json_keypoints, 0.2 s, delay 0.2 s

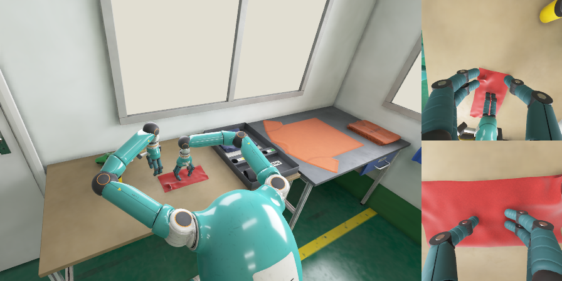R 534 30 817, -1 0 -100, 0 100 0, 45, tips 0 -32 145, 12 30 146, -12 30 146. L 507 209 950, 0 0 -100, 98 18 0, 42, tips 0 30 146, 12 -29 147, -12 -29 147. Base. Camera -365 427 1727, 71 -44 -55, -48 -87 8
{"right": {"points": [534.5, 30.0, 937.2, 533.6, -2.3, 817.1, 533.9, 62.8, 817.2], "thumb": [0.0, -31.8, 145.5], "index": [11.5, 30.4, 146.4], "middle": [-11.5, 30.4, 146.3]}, "left": {"points": [507.4, 208.9, 1070.5, 538.0, 214.8, 950.5, 476.6, 203.3, 950.5], "thumb": [0.0, 30.3, 145.9], "index": [11.5, -29.1, 147.1], "middle": [-11.5, -29.4, 146.9]}, "base": [0.0, 0.0, 0.000]}

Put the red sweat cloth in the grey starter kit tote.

{"right": {"points": [533.8, 29.5, 933.3, 532.8, 1.2, 813.2, 533.1, 58.2, 813.3], "thumb": [0.0, -24.8, 144.4], "index": [11.5, 25.4, 145.9], "middle": [-11.5, 25.4, 145.8]}, "left": {"points": [507.9, 209.1, 1070.1, 538.7, 214.9, 950.1, 476.9, 203.3, 950.1], "thumb": [0.0, 30.5, 145.9], "index": [11.5, -28.7, 147.1], "middle": [-11.5, -29.3, 146.9]}}
